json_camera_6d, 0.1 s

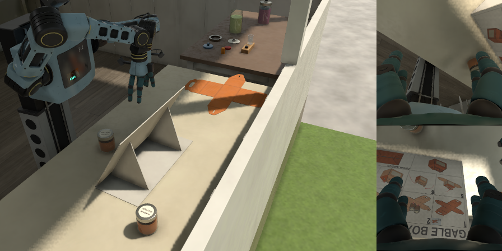R -181 -136 1301, -1 81 58, 32 -55 77, 112, tips 19 -66 131, 19 66 131, -19 66 131, -19 -66 131. L -214 -217 1479, -21 83 52, 28 56 -78, 112, tips 19 66 131, 19 -66 131, -19 -66 131, -19 66 131. Base. Camera 905, 1 -81 -58
{"right": {"position": [-0.181, -0.136, 1.301], "rotation": [-0.947, -0.194, 0.257, 0.322, -0.548, 0.772], "gripper": 0.112, "thumb": [0.019, -0.066, 0.131], "index": [0.019, 0.066, 0.131], "middle": [-0.019, 0.066, 0.131], "ring": [-0.019, -0.066, 0.131]}, "left": {"position": [-0.214, -0.217, 1.479], "rotation": [0.939, 0.019, 0.344, 0.275, 0.557, -0.784], "gripper": 0.112, "thumb": [0.019, 0.066, 0.131], "index": [0.019, -0.066, 0.131], "middle": [-0.019, -0.066, 0.131], "ring": [-0.019, 0.066, 0.131]}, "base": [0.000, 0.000, 0.000]}

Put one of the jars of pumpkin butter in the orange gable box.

{"right": {"position": [-0.178, -0.139, 1.270], "rotation": [-0.957, -0.164, 0.238, 0.289, -0.564, 0.773], "gripper": 0.103, "thumb": [0.019, -0.060, 0.133], "index": [0.019, 0.061, 0.133], "middle": [-0.019, 0.061, 0.133], "ring": [-0.019, -0.061, 0.133]}, "left": {"position": [-0.222, -0.207, 1.468], "rotation": [0.931, 0.006, 0.364, 0.300, 0.552, -0.778], "gripper": 0.104, "thumb": [0.019, 0.060, 0.133], "index": [0.019, -0.061, 0.133], "middle": [-0.019, -0.061, 0.133], "ring": [-0.019, 0.061, 0.133]}, "base": [0.000, 0.000, 0.000]}
